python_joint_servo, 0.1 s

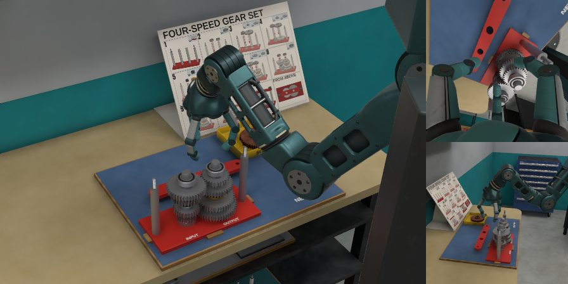R joints -53 27 106 -14 -96 -164, 381 358 166, -1 -1 -100, -86 -51 1, 69, tips 0 -43 152, 38 22 152, -37 21 152. Torso joints 758. Base. Camera -778 336 989, 82 0 -58, 2 -100 2
arm.servo_j([-0.928, 0.475, 1.848, -0.245, -1.669, -2.860])
arm.gripper.move(0.069)
arm.move_thumb(0.000, -0.043, 0.152)
arm.move_index(0.038, 0.022, 0.152)
arm.move_middle(-0.037, 0.021, 0.152)
torso.move(0.758)
base.move(0.000, 0.000, 0.000)

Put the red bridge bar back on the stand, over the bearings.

arm.servo_j([-0.902, 0.446, 1.696, -0.227, -1.481, -2.839])
arm.gripper.move(0.070)
arm.move_middle(-0.037, 0.022, 0.152)
